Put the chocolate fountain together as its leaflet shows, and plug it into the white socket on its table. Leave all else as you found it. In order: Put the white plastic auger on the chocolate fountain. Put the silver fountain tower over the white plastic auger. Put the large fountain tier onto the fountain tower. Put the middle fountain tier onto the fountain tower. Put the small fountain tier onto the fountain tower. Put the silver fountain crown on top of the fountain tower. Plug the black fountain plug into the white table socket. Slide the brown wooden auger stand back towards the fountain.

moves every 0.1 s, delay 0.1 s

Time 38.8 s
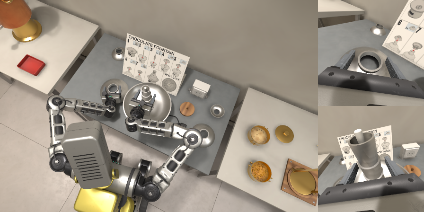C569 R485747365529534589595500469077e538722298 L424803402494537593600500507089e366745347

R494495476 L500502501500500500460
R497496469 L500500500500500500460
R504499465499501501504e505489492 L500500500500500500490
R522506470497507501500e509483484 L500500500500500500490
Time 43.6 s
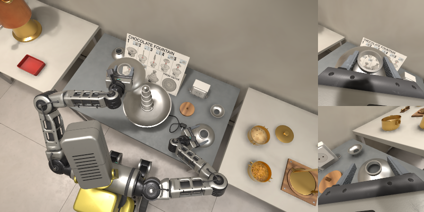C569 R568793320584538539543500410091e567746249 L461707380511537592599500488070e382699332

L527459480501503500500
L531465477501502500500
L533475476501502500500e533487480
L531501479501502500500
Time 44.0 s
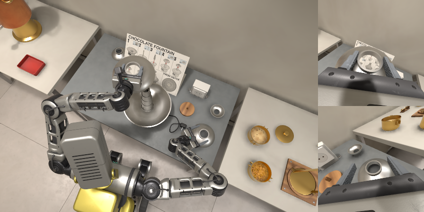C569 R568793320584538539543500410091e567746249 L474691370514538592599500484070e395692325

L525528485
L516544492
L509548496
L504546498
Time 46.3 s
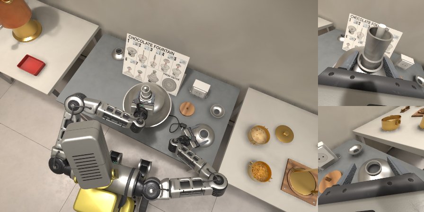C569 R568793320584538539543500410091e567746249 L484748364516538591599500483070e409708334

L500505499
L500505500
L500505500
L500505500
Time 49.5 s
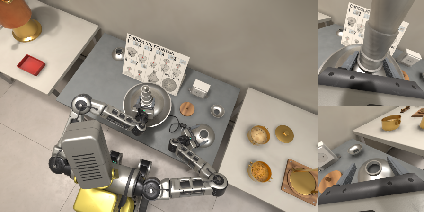C569 R568793320584538539543500410091e567746249 L484763364516537591599500483070e413714336

R503504501
R505510502
R508516504e500508502 Le500500500
R509519505501500500496
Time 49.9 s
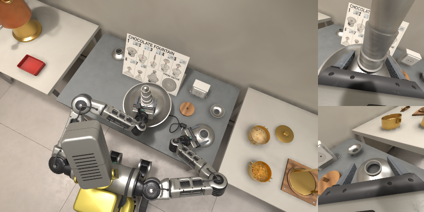C569 R569796321584538539543500410091e567747250 L484763364516537591599500483090e413714336

R509518504
R507514503500500500494 L500499499
R505511502 L499498495499502500500
R504509502 L497496489499505500500
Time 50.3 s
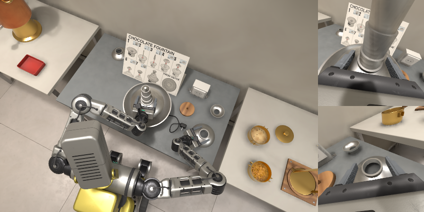C569 R573804323584537539542500409081e567749251 L485762364516537591598500482090e413714336

R502505501 L494494482500508500500
R500501500500500500460 L491492476500510500500
R500500500500500500460 L483489475500513500500
R500500500500500500490 L473486480499516501500
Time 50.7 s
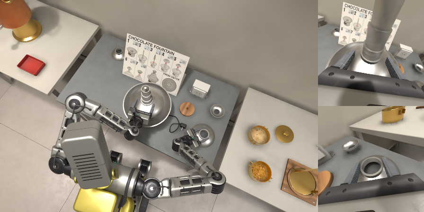C569 R574806323584537539542500409062e567750252 L481760355528538588595500469090e408711337

R500500500500500500490 L465485496497515501500
R500500500500500500490 L460485514496512502500
L462488528496510502500
L466492536497508502500
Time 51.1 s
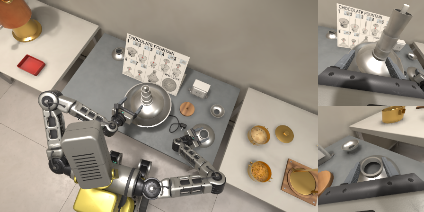C569 R574806323584537539542500409062e567750252 L465753356545542578586500450090e380707338

L470496541497506502500
R500499500 L473498544498505501500
R500496500 L475500546498505501500e465514489
R500492500 L476500546499505501500
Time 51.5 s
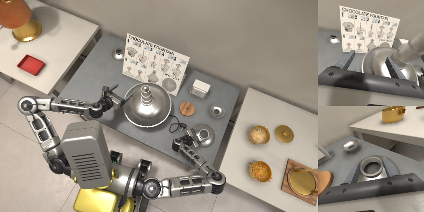C569 R574805323584537539542500409062e567750252 L452751375552547572581500442090e354715335

R500487500 L477500545500504501500
R500484500 L478502545500504500500
R500487500 L481502540500504500500
R500491500 L483502533501503500500
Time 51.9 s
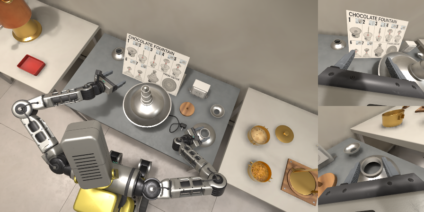C569 R574800323584537539542500409062e567749250 L443752395556548568577500436090e345720331

R500495500 L489501523
L492501515
L497500507500500500500
L499500502
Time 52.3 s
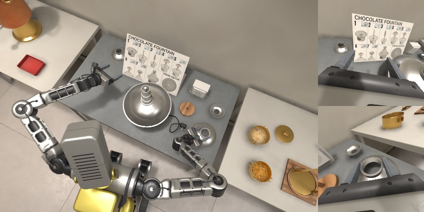C569 R574798323584537539542500409062e567748249 L438752404558547567576500435090e344722331

hold
hold
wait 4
R496495503500499500500
R491489505500498500500
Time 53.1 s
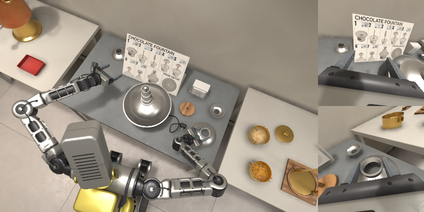C569 R574798323584537539542500409062e567748249 L438753404558547567576500435090e344722331

R485481509500496500500
R481473512500495500500
R476466515500494500500
R472461517500493500500e497486516
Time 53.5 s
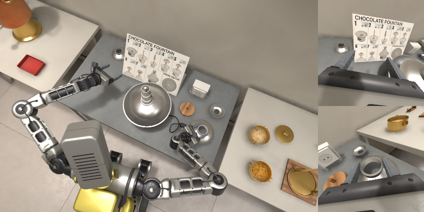C569 R568790327582538544547500412062e567747250 L438752404558547567576500435090e344722331

R471458518500492500500e498483515
R470458518500491500500e497483515
R470458517501492500500
R470458517501492499500
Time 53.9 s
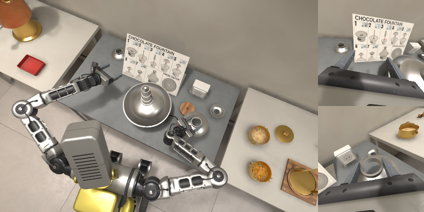C569 R555772335575538553558500418062e566740257 L438752404558547567576500435090e344722331

R470458516500492499500
R470458516500492500500
R470458515500491500500
R469458515501491500500e488475515
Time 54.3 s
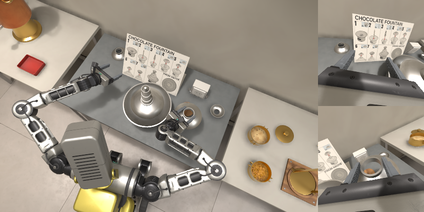C569 R541754342569538562567500426062e563731266 L438752404558547567576500435090e344722331

R469458514501492500500
R468458514500492500500
R468459514500492500500
R468458513501492500500
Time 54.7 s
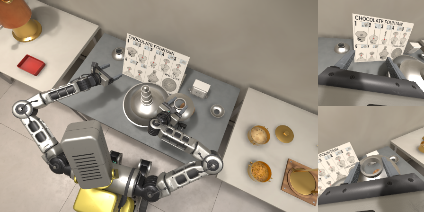C569 R527735348560538571576500435062e557720273 L438752404558547567576500435090e344722331

R468458512501492500500
R467459512500492500500
R466460513500492500500
R464462513501492500500e476478511
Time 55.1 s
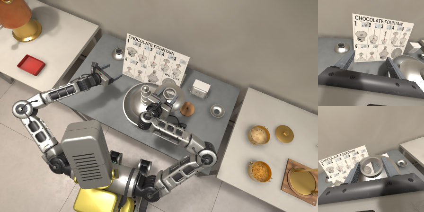C569 R513716354551538577584500445062e548711280 L438752404558547567576500435090e344722331

R462464513501491499500e474478511
R460470513500491499500e474483513
R461492514500492500500e478492515
R464515513501492500500
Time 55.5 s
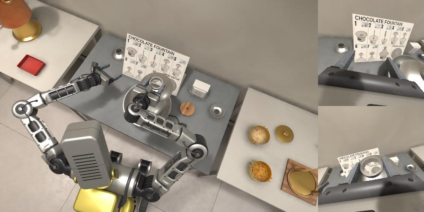C569 R496701360540538583590500456062e536702286 L438752404558547567576500435090e344722331

R476531509501495500500
R488541504500498500500
R496543501500499500500
R500542500
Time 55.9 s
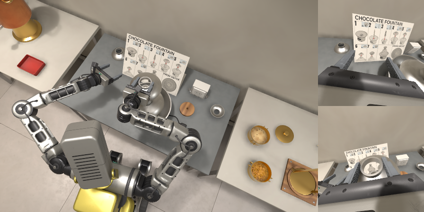C569 R485713364534537586593500463062e533705292 L438753404558547567576500435090e344722331

R501539500
R500535500
R500526500
R500517500
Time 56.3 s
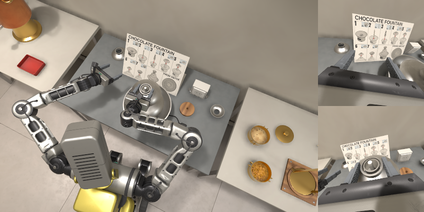C569 R485730364534537587593500464062e535712296 L438752404558547567576500435090e344722331

hold
R500502499
hold
hold
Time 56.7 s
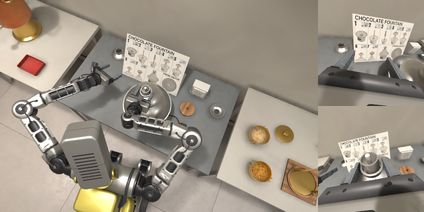C569 R485735364534537586593500464062e536714297 L438752404558547567576500435090e344722331

hold
R500500501
R500501501
R500503500
R500505500
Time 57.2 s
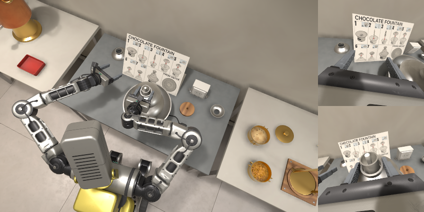C569 R485735364534537586593500464062e536714297 L438753404558547567576500435090e344722331

R500505500
R500505500
R500505500
R500505500
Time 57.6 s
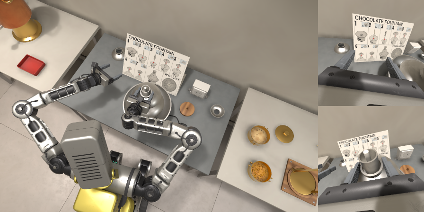C569 R485738364534537586593500464062e536715297 L438752404558547567576500435090e344722331

R500505500e500499500
R500506500e500499500
R500505500
R500505500
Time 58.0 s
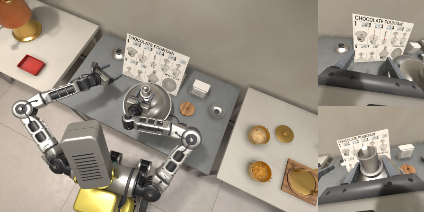C569 R485740364534537586593500464062e536715297 L438752404558547567576500435090e344722331

R500505499
R500506499
R500505500
R500505500
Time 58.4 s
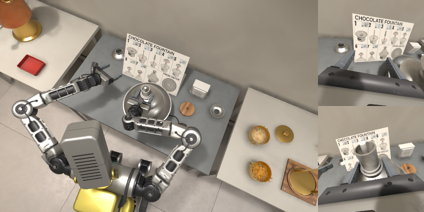C569 R485743364534537586593500464062e536716298 L438753404558547567576500435090e344722331

R499505500
R500505500
R500505500
R500505500
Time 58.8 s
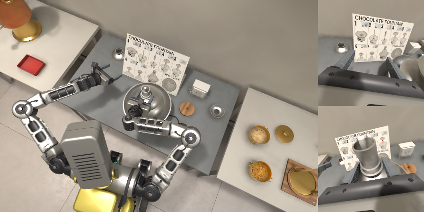C569 R485745364534537586593500464062e536717299 L438753404558547567576500435090e344722331

R500506500
R500506500
R500505500
R499503500
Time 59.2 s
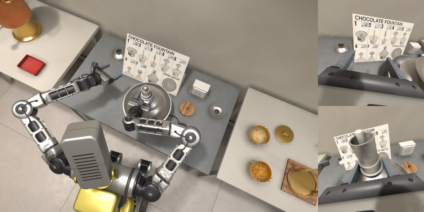C569 R485748364534537586593500464062e536718299 L438752404558547567576500435090e344722331

R500503500
R500503500
R500503500
hold
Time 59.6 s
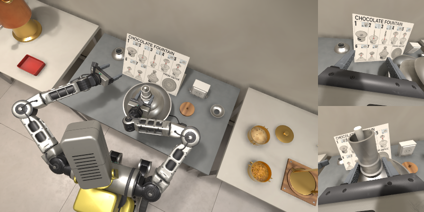C569 R485749364534537587593500464062e536719300 L438752404558547567576500435090e344722331

R500500500
hold
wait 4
R500500500500500501522
hold
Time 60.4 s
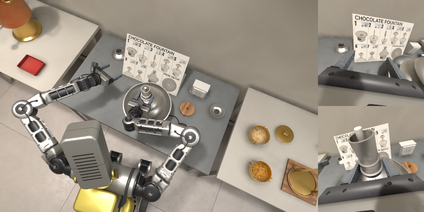C569 R485749364534537587593500464062e536719300 L438752404558547567576500435090e344722331

hold
hold
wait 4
R499499497500499500500
R498497492500498500500
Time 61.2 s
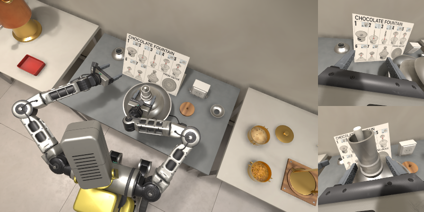C569 R485749364533537587593501464084e536719300 L438752404558547567576500435090e344722331

R496494485500496500500
R493493477500493500500
R498489472500492500500
R509484470499492500500
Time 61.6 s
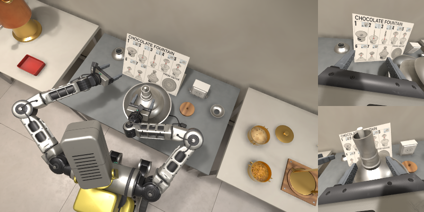C569 R482746356526537589596501472084e538718297 L438752404558547567576500434090e344722331

R522479474498493500500
R534477482497496500500
R542476489497498500500
R545477494497499500500
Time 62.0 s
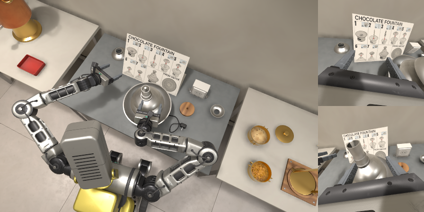C569 R494736346518540590598500480084e552718281 L438752404558547567576500434090e344722331

R547477497
R547478498498500500500
R547479498498500500500
R547479499498500500500
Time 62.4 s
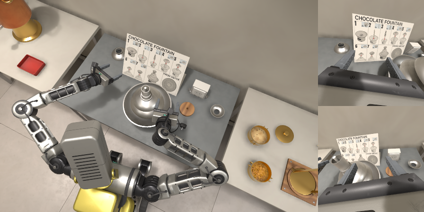C569 R515726344517543588598500481084e562725261 L438752404558547567576500434090e344722331

R547480499498500501500
R547481499498500501500e504508478
R543483499499499500500e502505482
R537485499
